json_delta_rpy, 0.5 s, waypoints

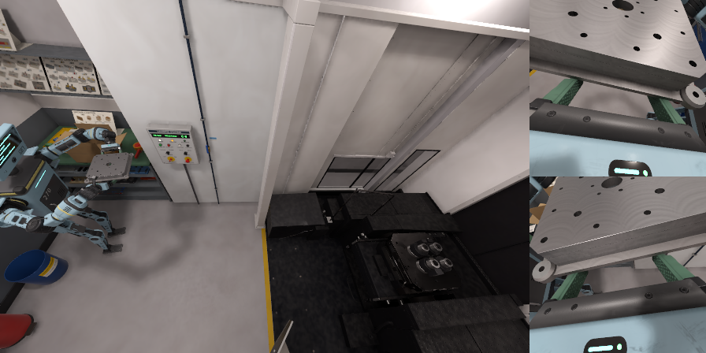R 574 -147 1300, 3 86 -51, 100 -4 -1, 110. L 573 99 1298, 4 -86 -51, -100 -4 -1, 110. Base. Camera 1372 -1215 2476, 26 58 -78, 95 -28 11

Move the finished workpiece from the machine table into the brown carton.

{"right": {"position": {"x": -6.7, "y": 8.1, "z": 13.0}, "rotation": {"roll": 0.8, "pitch": -2.0, "yaw": 1.5}}, "left": {"position": {"x": -4.8, "y": -6.9, "z": 12.4}, "rotation": {"roll": -0.7, "pitch": -1.1, "yaw": -0.2}}, "base": {"forward": 0.0, "left": 0.0, "turn_left": 3.2}}
